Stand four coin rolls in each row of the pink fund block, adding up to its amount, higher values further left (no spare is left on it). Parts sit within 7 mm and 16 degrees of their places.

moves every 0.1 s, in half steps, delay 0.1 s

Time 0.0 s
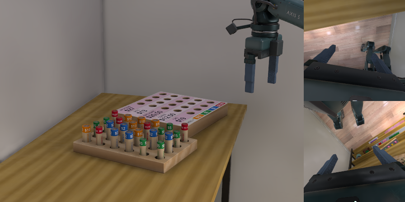C516 R639574624500600500437500423110e684532682 L569581557500600500564500577110e612545498

hold
B501501502
B505505507
B511510514
B517516521
B522521528
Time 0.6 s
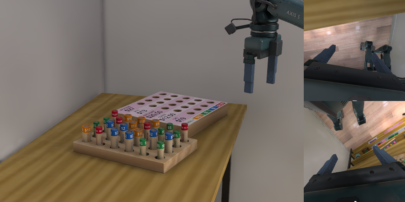C516 R635574623500600500438500422110e679532682 L568581554500600500563500578110e611545496

B526526534
B529530539
B532533543
B536536548
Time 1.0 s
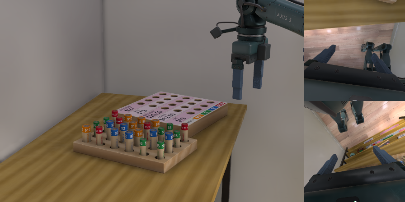C516 R615574613500600500447500415110e648532676 L555581538500600500554500584110e604545483

B538538550
B538539551
B539540553
B539540553
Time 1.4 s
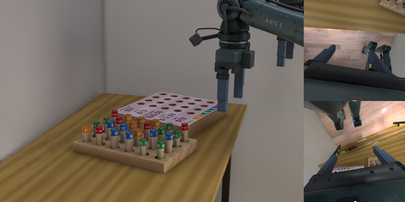C516 R593574600500600500458500409110e621532667 L543581517500600500542500591110e600545471

B538539551
B536537548
B533534545
B530531541
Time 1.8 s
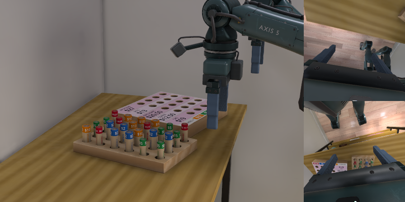C516 R567574577500600500474500403110e581532647 L532581487500600501526499596110e595545450

B527527536
B523522531
B518517524
B513513518
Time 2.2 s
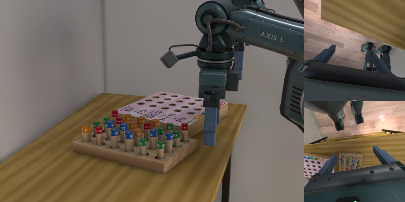C516 R553574562501600500484500401110e562532634 L528581469500600501516499599110e595545439

B508508511
hold
hold
hold
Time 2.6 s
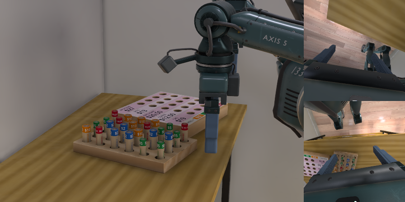C516 R550574558500600500487500401110e558532631 L527581464500600501514499599110e595545437

E489500
E463501
E429501
E397501
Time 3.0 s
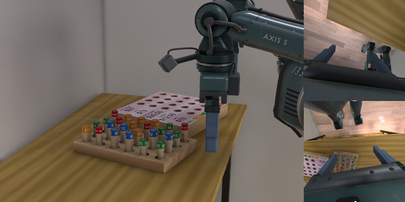C516 R550574558500600500487500401110e558532631 L527581464500600500514500599110e595545437

E377501
E373502
E386502
E415501
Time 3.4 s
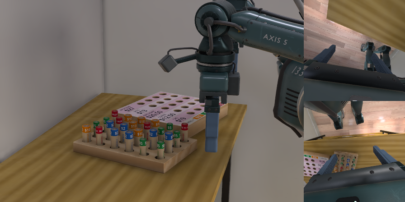C516 R550574558500600500487500401110e558532631 L527581464500600500514500599110e595545437

hold
hold
hold
hold
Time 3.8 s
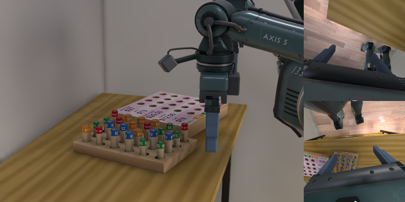C516 R550574558500600500487500401110e558532631 L527581464500600500514500599110e595545437

hold
hold
hold
R495502506500488497460
R486504515499472496460
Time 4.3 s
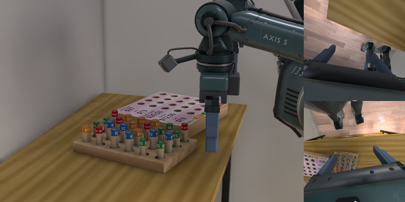C516 R550574558501600500490501401110e558533631 L527581464500600500514500599110e595545437

R478506524500458493460
R475508529501448492460
R470510533503438490460e481532512
R465512537504432489460e494514512
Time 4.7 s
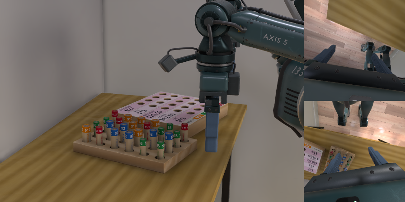C516 R545576564507600502526500404073e553540634 L527581464500600500514500599110e595545437

R465512539507430490462e507492510
R466508541507430490500e512482506
R464508542508430491500e511484502
R461510542508430491500e513482500
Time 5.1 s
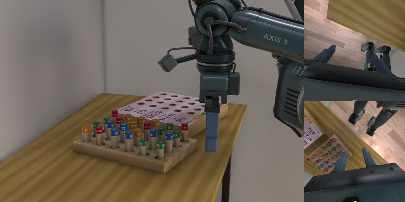C516 R539578571511599510565500424042e554538636 L527581464500600500514500599110e595545437

R461510542510428493500e518476497
R461510542511428494500e521470494
R461510542513428498500e518478497
R460510540513428498500e516482498
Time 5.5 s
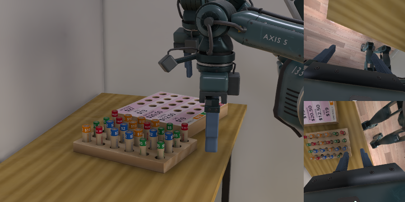C516 R529580581507597524596500472035e559533635 L527581464500600500514500599110e595545437

R460510540512430499500e509492506
R457508540513430500500e510494513
R456508538512428503500e510492517
R458508537512430503500e509498526
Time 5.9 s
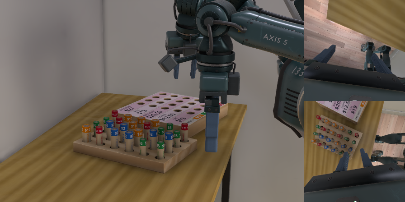C516 R520582590492594532597500523035e561531637 L527581464500600500514500599110e595545437

R458508537511430504500e506510538
R455510537512430506500e504516545
R454510535510428507500e509518551
R457508533509430508500
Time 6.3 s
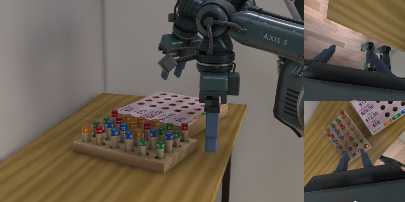C516 R511584597472591530573500568035e562534646 L527581464500600500514500599110e595545437

R463508528506438508500
R470506520506450508500e505530549
R478504514505464506500
R486504511502476503500
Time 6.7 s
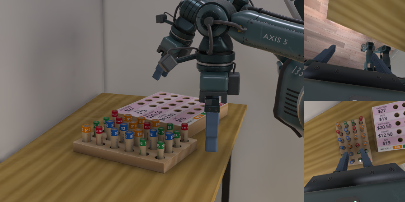C516 R505586602458588521544500590035e564539656 L527581464500600500514500599110e595545437

R492500506501488502500
hold
hold
hold
hold
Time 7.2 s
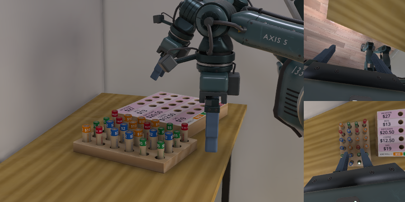C516 R504586603456588519539500592035e564540658 L527581464500600500514500599110e595545437

hold
hold
R499500498
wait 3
R491514512
R479530526
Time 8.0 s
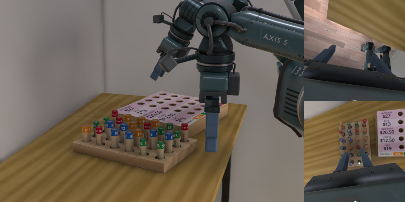C516 R503586603456588519539500592035e564541658 L527581464500600500514500599110e595545437

R467546543
R461554552
R456562558
R453566561498498501500e502538529
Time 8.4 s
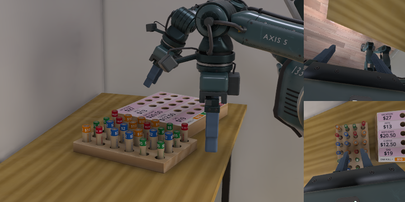C516 R497594610456588519539500592035e563546662 L527581464500600500514500599110e595545437

R453568563e502536526
R453566563
R456562558
R460554550
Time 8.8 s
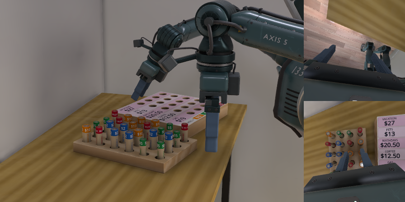C516 R486610625456588518538501592035e563556668 L527581464500600500514500599110e595545437

R471542537
R481528527
R491514514
hold
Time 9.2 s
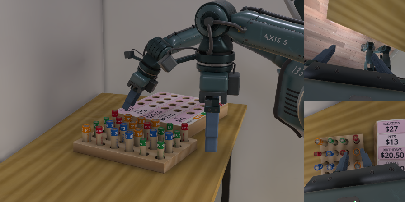C516 R481618632456588518538501592035e562560670 L527581464500600500514500599110e595545437

R499500498
hold
hold
hold
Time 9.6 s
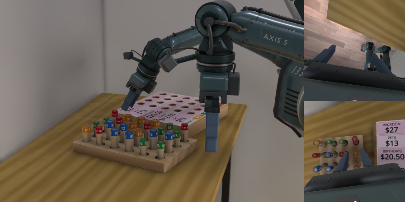C516 R480618633456588518538501592035e562560670 L527581464500600500514500599110e595545437

R498520501
R497542502
R497556502
R498550501
